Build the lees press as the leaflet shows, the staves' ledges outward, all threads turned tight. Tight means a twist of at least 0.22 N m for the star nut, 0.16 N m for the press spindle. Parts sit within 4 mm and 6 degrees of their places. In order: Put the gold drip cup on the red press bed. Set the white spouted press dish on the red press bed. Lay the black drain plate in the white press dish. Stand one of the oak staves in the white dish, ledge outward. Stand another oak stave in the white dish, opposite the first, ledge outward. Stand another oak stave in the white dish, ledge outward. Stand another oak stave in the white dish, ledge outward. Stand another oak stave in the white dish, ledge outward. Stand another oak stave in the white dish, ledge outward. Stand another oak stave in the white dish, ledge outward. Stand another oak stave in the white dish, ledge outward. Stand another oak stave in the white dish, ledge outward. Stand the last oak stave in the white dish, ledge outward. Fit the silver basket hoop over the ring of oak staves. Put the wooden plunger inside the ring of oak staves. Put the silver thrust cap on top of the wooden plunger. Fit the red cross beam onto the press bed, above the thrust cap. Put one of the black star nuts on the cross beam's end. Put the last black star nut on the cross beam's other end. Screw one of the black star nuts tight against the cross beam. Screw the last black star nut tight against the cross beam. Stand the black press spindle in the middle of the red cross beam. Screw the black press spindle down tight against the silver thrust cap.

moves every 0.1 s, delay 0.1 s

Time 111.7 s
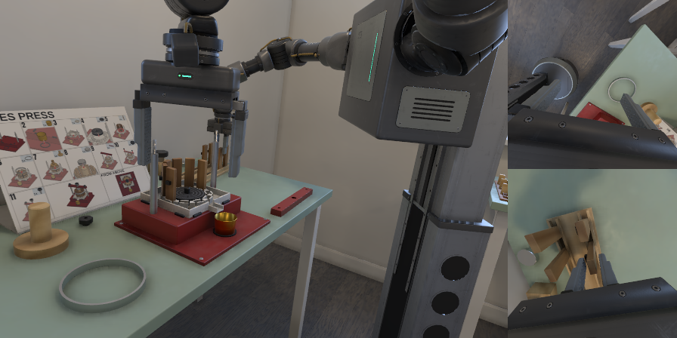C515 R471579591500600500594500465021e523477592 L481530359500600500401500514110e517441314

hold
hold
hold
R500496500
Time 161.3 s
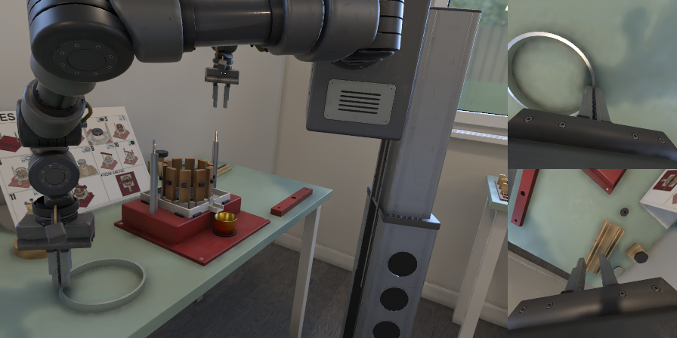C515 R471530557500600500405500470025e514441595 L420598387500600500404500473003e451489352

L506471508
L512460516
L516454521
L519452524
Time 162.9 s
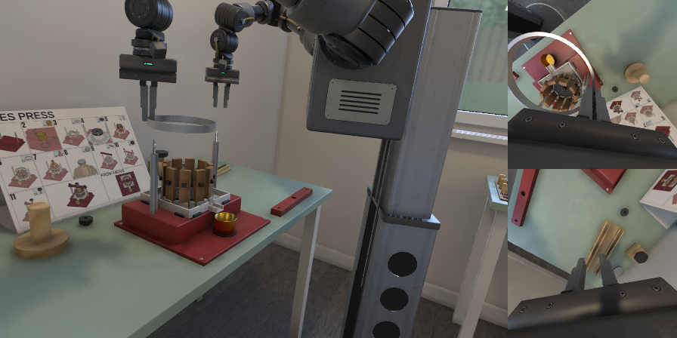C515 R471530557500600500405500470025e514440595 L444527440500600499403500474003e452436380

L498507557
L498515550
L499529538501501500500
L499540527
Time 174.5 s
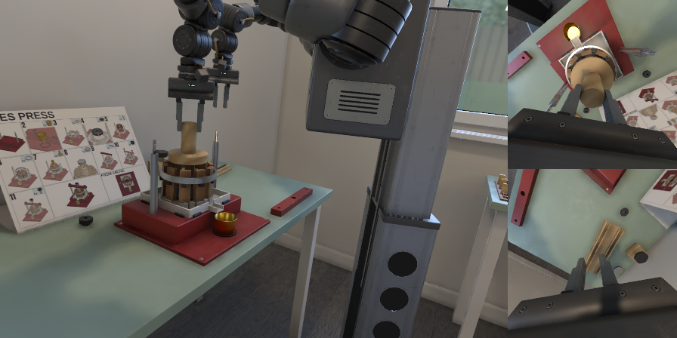C515 R471530557500600500405500470025e514440595 L460538473500600500403500475039e452447416

hold
hold
L501502499
L502504499501500501500
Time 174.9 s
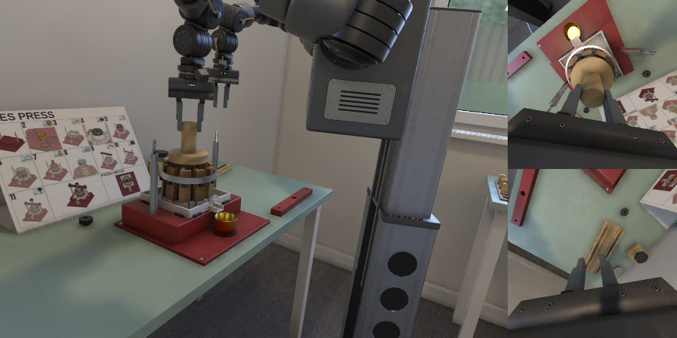C515 R471530557500600500405500470025e514440595 L460538473500600500403500475039e452447416

L502505500
L501505500
L500506500
L500507499
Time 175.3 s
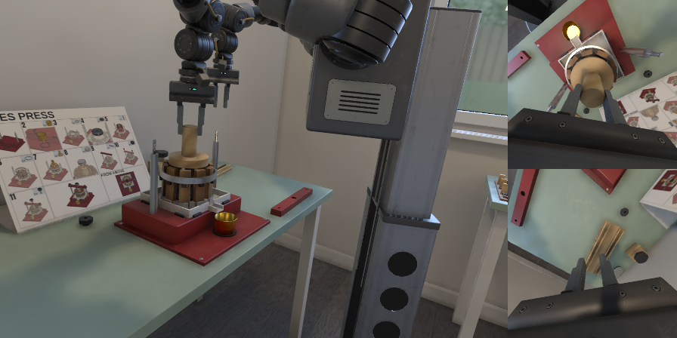C515 R471530557500600500405500470025e514440595 L460540472499600500403499475039e452448416

L499507498
L497506497
L496504497
L497503498
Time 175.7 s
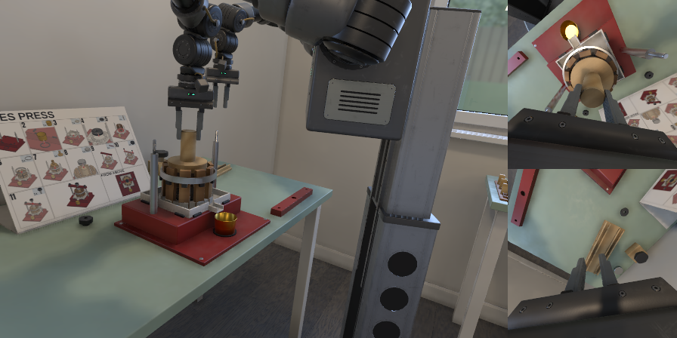C515 R471530557500600500405500470025e514440595 L459544472499600500403499475039e451451416

hold
L500501499
L502504500
L503508501
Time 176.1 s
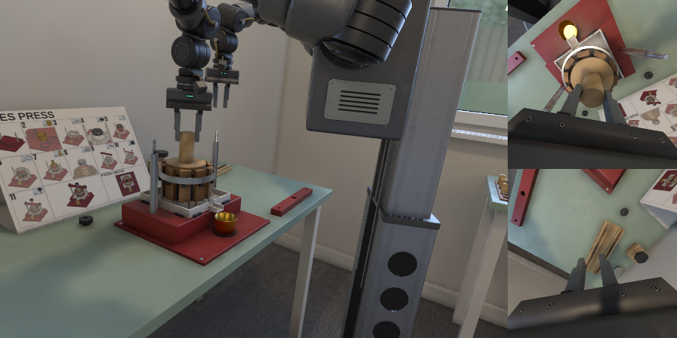C515 R471530557500600500405500470025e514440595 L459545471499600500403499475039e450452415

L503512502
L502514502
L501514501
L501513500
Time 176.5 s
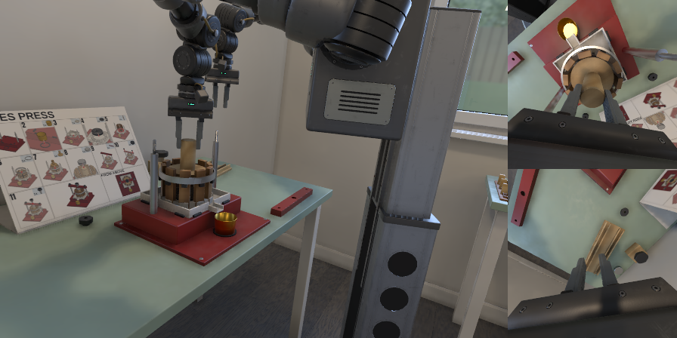C515 R471530557500600500405500470025e514440595 L460550472499600500403499475039e450455417

L500515499
L500518499
L500515500
L501512500
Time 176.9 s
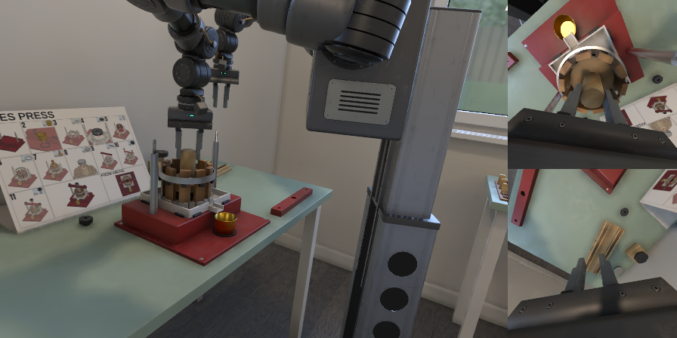C515 R471530557500600500405500470025e514440595 L460557472499600500403499475039e449460418

L501509500
L500507500
L500503500
hold
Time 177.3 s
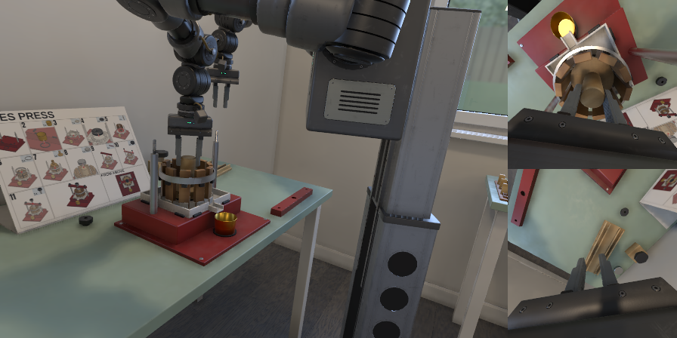C515 R471530557500600500405500470025e514440595 L460561472499600500403499475039e449464419

hold
R500500500500500500538 L500500500500500500515
hold
hold
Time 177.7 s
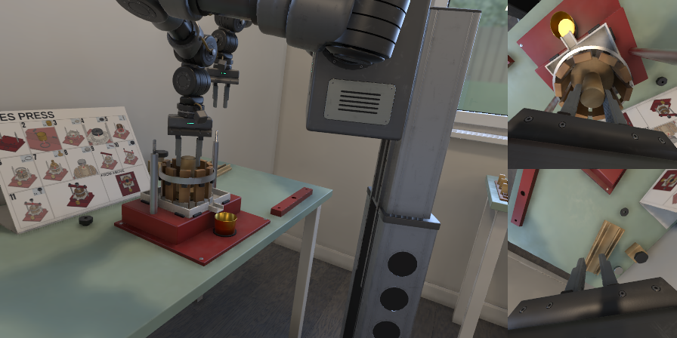C515 R471530557500600500405500470025e514441595 L460561472499600500403499475039e449464419

hold
hold
hold
hold
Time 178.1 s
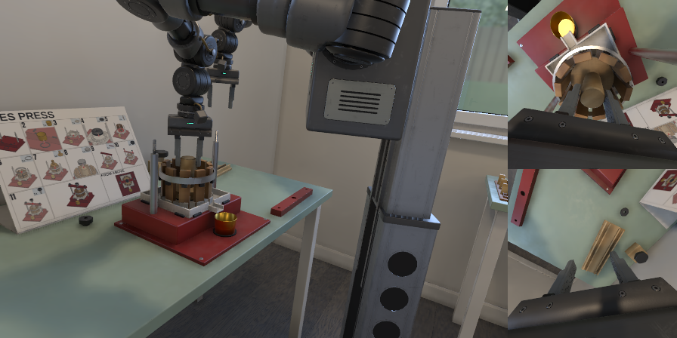C515 R471530557500600500405500470063e514441595 L460561472499600500403499475050e449464419

hold
R499501501500502500500 L500496499
R498504503499507500500 L500490499
R494509507498515500500 L500481500
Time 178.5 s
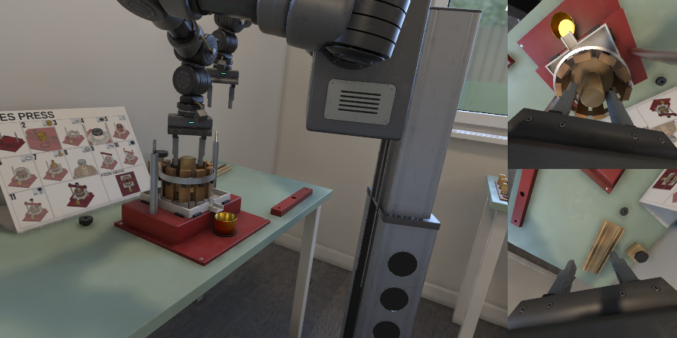C515 R470530557500600500404500472063e514441595 L460560472499600500403499475054e449464419

R490516513497524500500 L500470499e503475496
R487522517497532500500 L497464493
R484525520496539500500 L492463484
R481526521496541501500e502529510 L487468475
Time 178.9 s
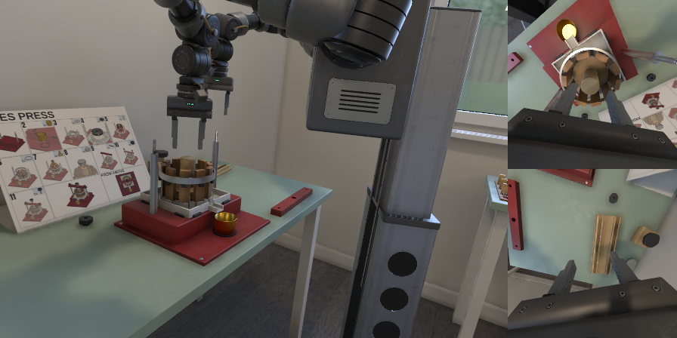C515 R465538563500600495401500511063e514446597 L459547470499600500403499475054e450454416

R481527522496542502500 L483474467
R481527522496542503500 L481480461
R480527523497543504500 L478483456
R480526523498542505500 L476483453
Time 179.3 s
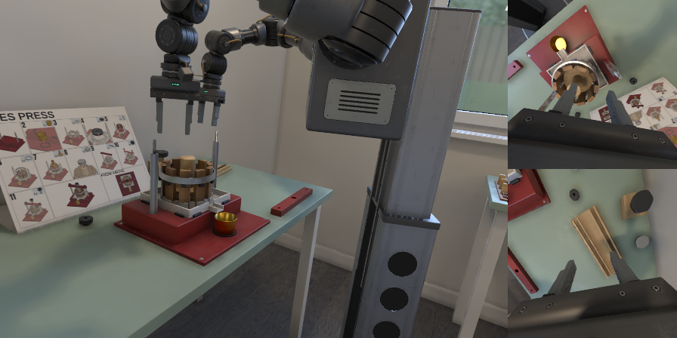C515 R457550572493599491426501567063e514458601 L452537455499600501403499475054e449446400

R480527524498543505500 L475482449e504485448
R480527524499543505500 L476482445
R481526524500542506500e495516499 L480485443e511485448
R481526524500542506500 L485488442e515483449
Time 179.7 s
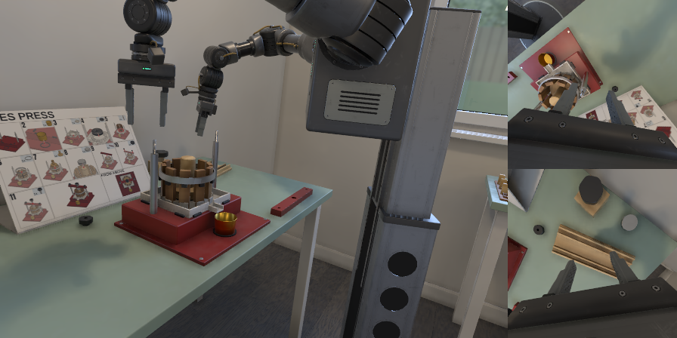C515 R448561583483598496480500598063e514467602 L442529433499600501403499475054e451440378

R481527525501543506500 L492491440e518488448
R481527526502543505500 L498495439e519496446
R482526525502542505500 L503498439
R481526525503542505500 L505499443
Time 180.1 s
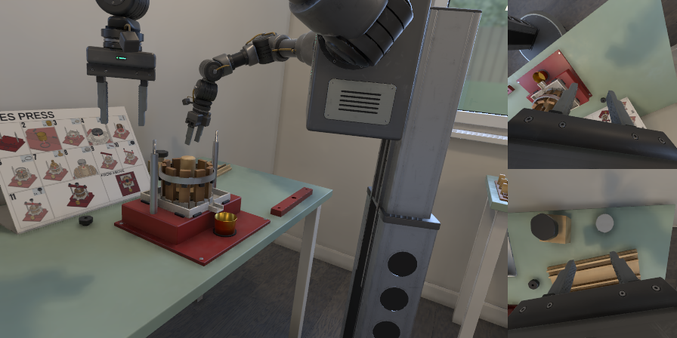C515 R440573594478597510542500591063e508474599 L440526407499600501403499475054e459436355

R482526525504542504500 L506500453
R484525524504540503500 L504500464
R486524522504536503500 L503501472
R489519517504529502500 L503501476
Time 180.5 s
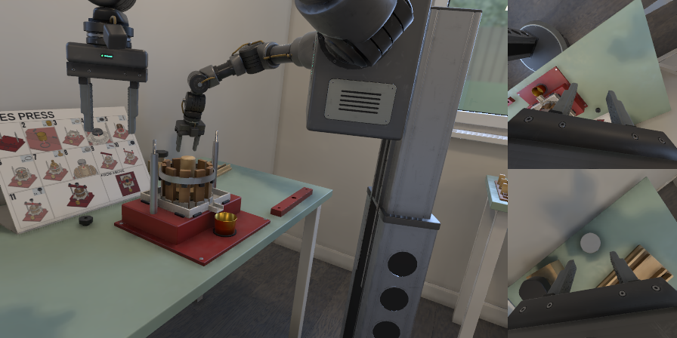C515 R434583603483595525582500557063e497484591 L443526390499600501403499475054e468438337

R492512511503519501500 L503501477e513501483
R496505505502510501500 L503502477
R499501501501504500500 L503503477
L503505481
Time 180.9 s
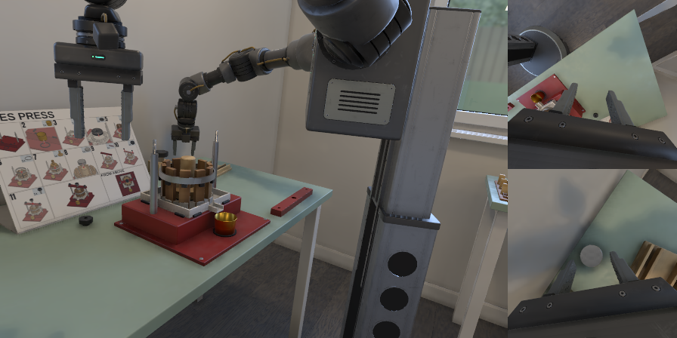C515 R430589608490594533596500528063e489491583 L444527379499600501403500475054e474440329

L502508487
L501508492
hold
hold
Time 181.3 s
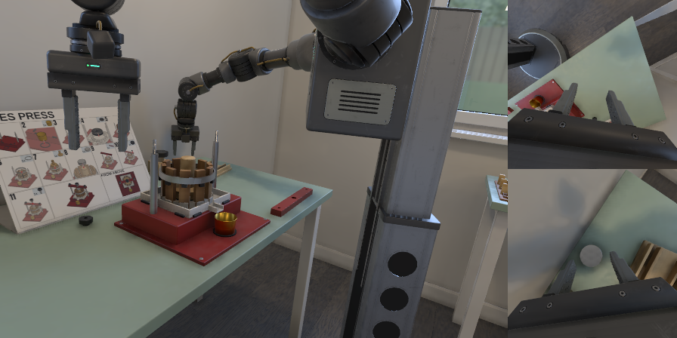C515 R430589608491594533596500528063e489491582 L445530373499600501403500475054e477443324

hold
hold
hold
R498505502
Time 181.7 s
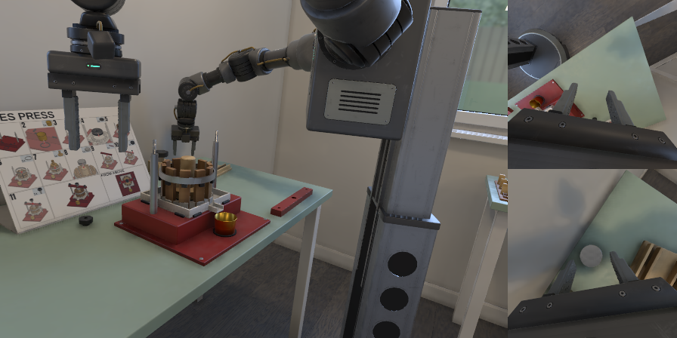C515 R430589608491594533596500528063e489491582 L445530374499600501403499475054e477443324

R497510503
R497518504
R497522504500500501500
R498520502
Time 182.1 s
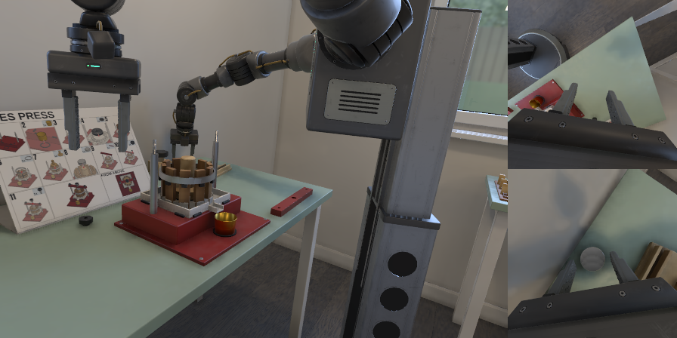C515 R429594609491594533596500528063e487495580 L445530374499600501403499475054e476443324

R499514500
R500507500
hold
hold
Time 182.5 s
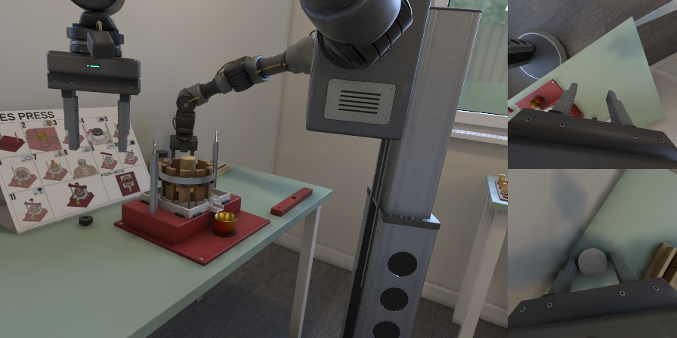C515 R429599610490594533596500528063e486500576 L445530374499600501403499475054e476443324

hold
hold
R500500500500500500460
R500500500500500500460
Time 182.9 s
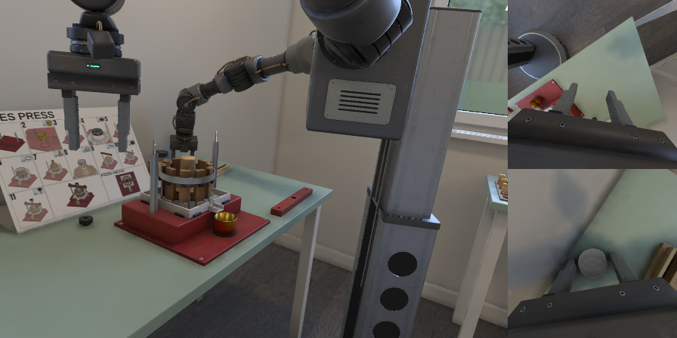C515 R429599610490594533596500528063e486500577 L445530374499600501403499475054e476443324

R500500500500500500460
R500500500500500500460
R500500500500500500490
R501500500500500500490
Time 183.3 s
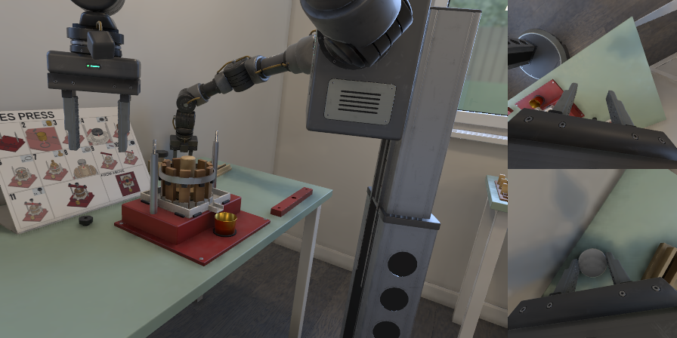C515 R429599610490594533596500528049e486500576 L445530374499600501403499475054e476443324

R501496500500500500490
R500490500
R499478498
R499464495500499500500
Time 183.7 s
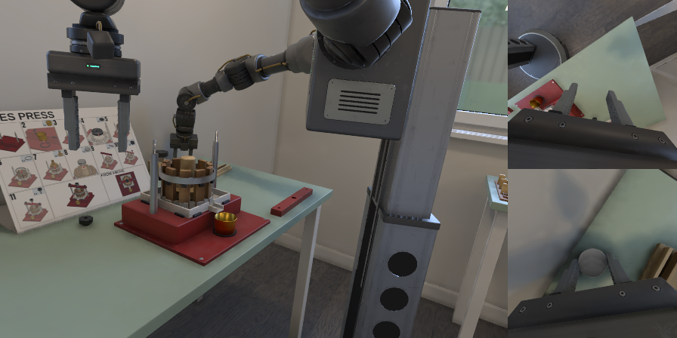C515 R429597610490594533596500528049e486499578 L445530374499600501403500475054e476443324

R497454487500496500500e505464515
R494451475500492500500
R492455462500489499500 L500500499
R489464452500486499500
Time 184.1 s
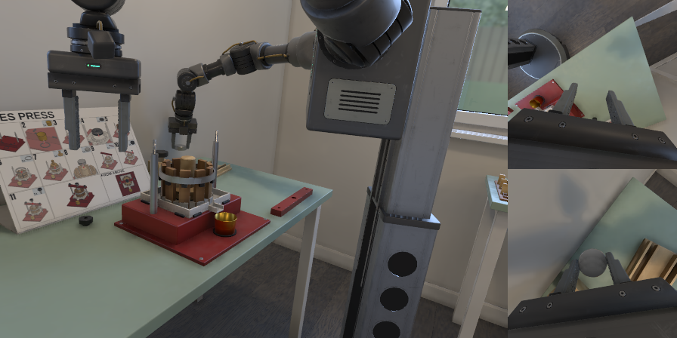C515 R427578602487594532593501536049e489485584 L445530374499600501403500475054e476443324

R487472445500484499500
R486475442500482500500
R487476442499482500500e488482488
R487475442499482500500e485480484
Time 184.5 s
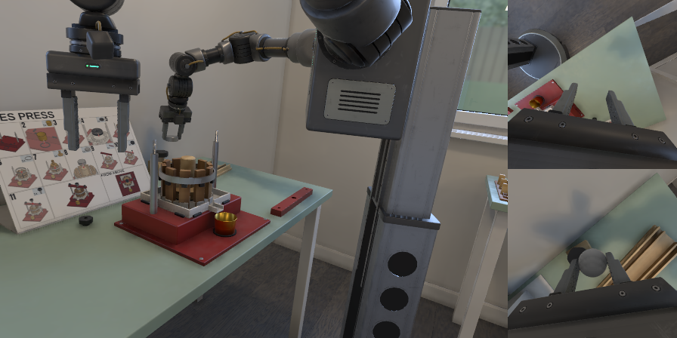C515 R423567582481594529584500554049e487476582 L445530373499600501403500475054e476443324

R487475442500483499500
R487476442500483499500
R488476441500482500500
R490477442500482500500
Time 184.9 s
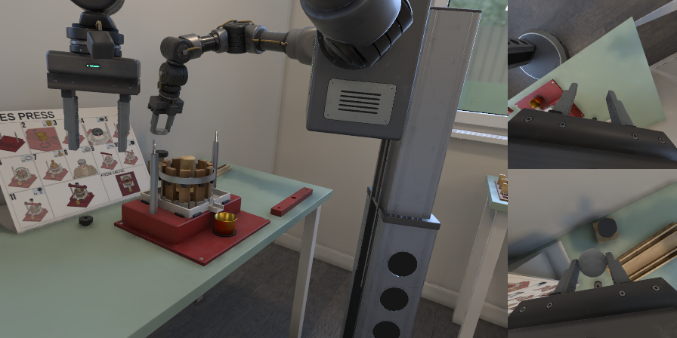C515 R417555554474594522565500576049e480469574 L445530373499600501403500475054e476443324

R498480441500482500500e486480476
R508484441499482500500e489478478
R519489442499481500500e492482482
R529495446500482499500
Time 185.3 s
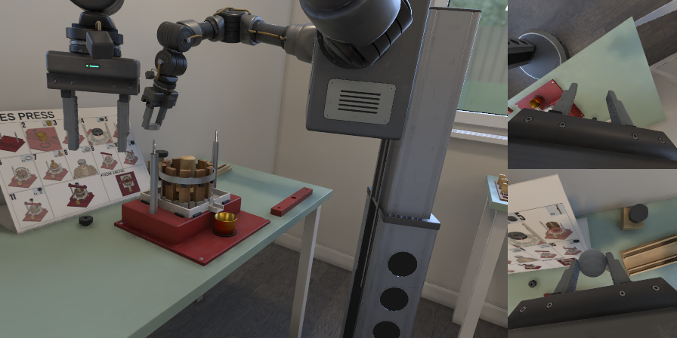C515 R419548529468594514542500591049e475461564 L445530373499600501403500475054e476443324

R535498449500483500500
R537499450500483500500e493489483
R539500450500482499500e491484474
R539500450500482499500e490486471
